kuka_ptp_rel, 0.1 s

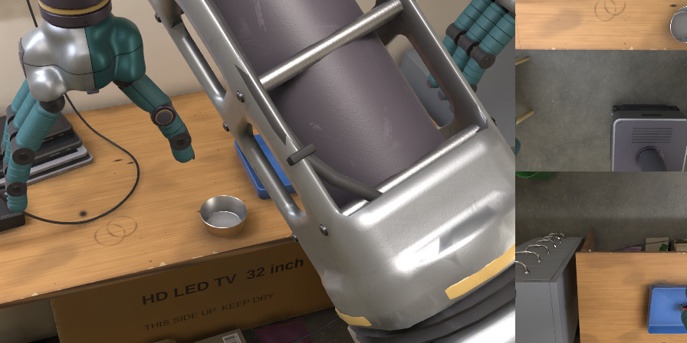R joints 9 43 0 82 -25 54 -85, 773 -342 307, 0 0 -100, 0 100 0, 202, tips 0 -119 232, 37 116 235, 0 116 235, -37 116 235. L joints 7 40 -5 87 -21 51 93, 744 350 309, 0 0 -100, 0 -100 0, 202, tips 0 120 232, 37 -117 234, 0 -117 234, -37 -117 234. Torso joints 221. Camera -50 408 957, 71 -26 -65, -33 -94 3

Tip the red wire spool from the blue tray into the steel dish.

R: PTP_REL {A1 0.00, A2 0.05, A3 0.03, A4 -0.16, A5 0.03, A6 0.15, A7 -0.06}
L: PTP_REL {A1 0.00, A2 0.06, A3 0.02, A4 -0.13, A5 0.05, A6 0.13, A7 -0.01}
L: SET_thumb({thumb_x 0.0, thumb_y -2.0, thumb_z 0.0})
L: SET_index({index_x 0.0, index_y 3.0, index_z 0.0})
L: SET_middle({middle_x 0.0, middle_y 3.0, middle_z 0.0})
L: SET_ring({ring_x 0.0, ring_y 3.0, ring_z 0.0})
